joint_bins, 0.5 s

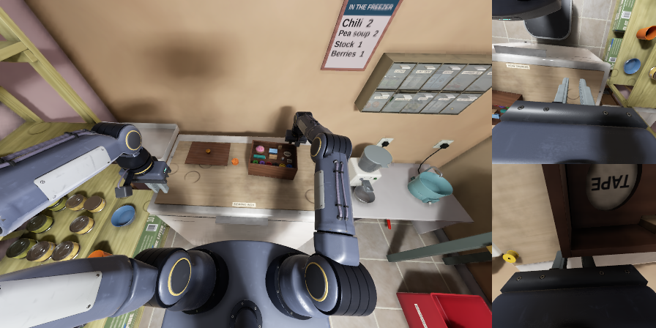R joints 1 74 -11 36 -11 61 6, 708 -242 32, 14 -2 -99, 11 99 0, 23. L joints -1 -10 -3 121 -22 70 5, 293 289 262, 0 0 -100, 1 100 0, 20. Torso joints 581. Base. Head 2 53. Camera 47 3 737, 60 2 -80, 4 -100 0

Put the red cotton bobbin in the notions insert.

117 93 133 157 124 136 105 47 128 128 128 128 128 128 128 47 128 128 128 128 128 128
